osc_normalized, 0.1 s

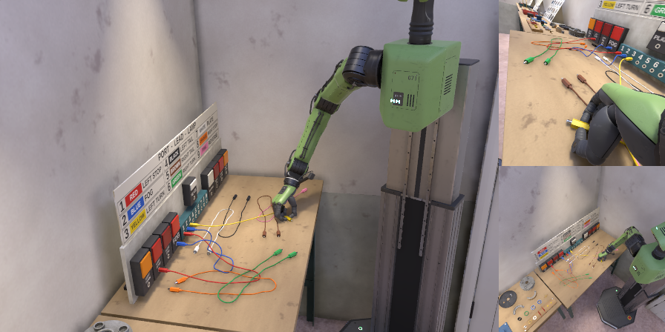R 142 -412 -4, 13 30 -95, 95 -30 3, 2, tips 19 33 106, 19 56 108, 7 43 74, -10 40 65. Base. Camera 1378 506 877, -69 -61 -39, -65 76 -4

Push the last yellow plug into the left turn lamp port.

[-0.003, 0.001, 0.040, 0.029, -0.003, 0.029, 1.00, 0.001, -0.007, 0.007, -0.004, 0.006, 0.010, 0.000, 0.000, 0.000, 0.000, 0.000, 0.000, 0.002, 0.000, 0.001]
